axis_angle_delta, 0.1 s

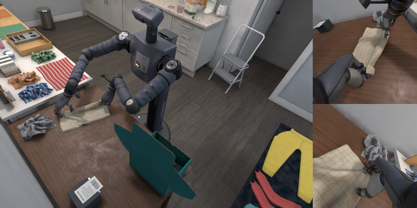R 617 -215 16, 0 5 -100, 100 1 0, 61, tips 15 9 124, 21 85 126, 4 84 125, -13 85 122, -27 87 109. L 366 -125 40, 3 -36 -93, -89 -43 13, 0, tips 15 -43 121, 21 -48 125, 5 -41 122, -12 -47 122, -28 -49 109. Base. Camera 868 768 1057, -55 -44 -71, -70 71 11

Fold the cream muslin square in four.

right position: 0.0 0.0 -0.2; rotation: -0.47 0.45 0.76 0.1; gripper: 6.1; thumb: 0.0 0.0 0.0; index: 0.0 0.1 0.0; middle: 0.0 0.1 0.0; ring: 0.0 0.0 0.0; little: -0.1 0.0 0.0
left thumb: 0.6 -2.9 -1.8; index: -0.4 2.4 -1.3; middle: 0.0 0.5 -0.3; ring: 0.0 -0.1 0.0; little: 0.1 0.0 0.0
